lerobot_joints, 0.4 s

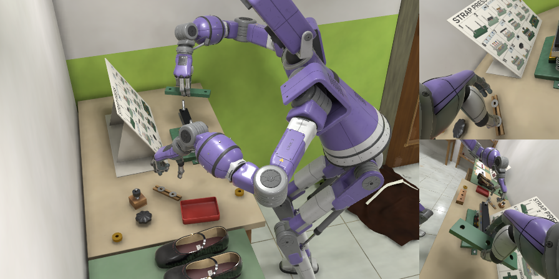R joints 105 59 -63 103 108 -75 -39, 488 -176 166, 0 0 -100, 16 99 0, 30, tips 15 23 124, 24 69 125, 7 69 125, -10 42 56. L joints 78 60 -47 115 58 -69 27, 528 219 83, 0 0 -100, -94 35 0, 53, tips 15 -13 124, 24 -80 125, 6 -81 125, -10 -41 66. Torso joints 366. Base. Camera 335 1490 1155, 4 -80 -59, -100 -2 -3
{"right_j1.pos": 105.3, "right_j2.pos": 58.7, "right_j3.pos": -63.4, "right_j4.pos": 103.1, "right_j5.pos": 107.8, "right_j6.pos": -75.5, "right_j7.pos": -38.9, "right_grip.pos": 32, "right_thumb_x.pos": 15.1, "right_thumb_y.pos": 23.5, "right_thumb_z.pos": 124.2, "right_index_x.pos": 24.2, "right_index_y.pos": 68.7, "right_index_z.pos": 125.3, "right_middle_x.pos": 6.9, "right_middle_y.pos": 69.0, "right_middle_z.pos": 125.3, "right_ring_x.pos": -10.0, "right_ring_y.pos": 42.0, "right_ring_z.pos": 56.3, "left_j1.pos": 78.2, "left_j2.pos": 60.4, "left_j3.pos": -46.9, "left_j4.pos": 115.4, "left_j5.pos": 58.1, "left_j6.pos": -68.6, "left_j7.pos": 26.7, "left_grip.pos": 55, "left_thumb_x.pos": 14.6, "left_thumb_y.pos": -12.7, "left_thumb_z.pos": 124.4, "left_index_x.pos": 23.7, "left_index_y.pos": -80.4, "left_index_z.pos": 125.5, "left_middle_x.pos": 6.3, "left_middle_y.pos": -80.5, "left_middle_z.pos": 125.3, "left_ring_x.pos": -9.9, "left_ring_y.pos": -40.5, "left_ring_z.pos": 65.5, "t1.pos": 366.4, "forward.pos": 0.0, "left.pos": 0.0, "turn_left.pos": 0.0}

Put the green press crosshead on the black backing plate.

{"right_j1.pos": 110.2, "right_j2.pos": 58.0, "right_j3.pos": -64.8, "right_j4.pos": 112.3, "right_j5.pos": 97.2, "right_j6.pos": -70.4, "right_j7.pos": -10.1, "right_grip.pos": 16, "right_thumb_x.pos": 18.1, "right_thumb_y.pos": 48.5, "right_thumb_z.pos": 116.1, "right_index_x.pos": 22.2, "right_index_y.pos": 56.9, "right_index_z.pos": 122.1, "right_middle_x.pos": 5.8, "right_middle_y.pos": 56.7, "right_middle_z.pos": 120.5, "right_ring_x.pos": -10.0, "right_ring_y.pos": 42.9, "right_ring_z.pos": 55.4, "left_j1.pos": 78.2, "left_j2.pos": 60.4, "left_j3.pos": -46.9, "left_j4.pos": 115.5, "left_j5.pos": 58.0, "left_j6.pos": -68.5, "left_j7.pos": 26.8, "left_grip.pos": 55, "left_thumb_x.pos": 14.7, "left_thumb_y.pos": -12.7, "left_thumb_z.pos": 124.4, "left_index_x.pos": 23.7, "left_index_y.pos": -80.6, "left_index_z.pos": 125.5, "left_middle_x.pos": 6.3, "left_middle_y.pos": -80.6, "left_middle_z.pos": 125.3, "left_ring_x.pos": -10.0, "left_ring_y.pos": -40.5, "left_ring_z.pos": 65.7, "t1.pos": 366.5, "forward.pos": 0.0, "left.pos": 0.0, "turn_left.pos": 0.0}
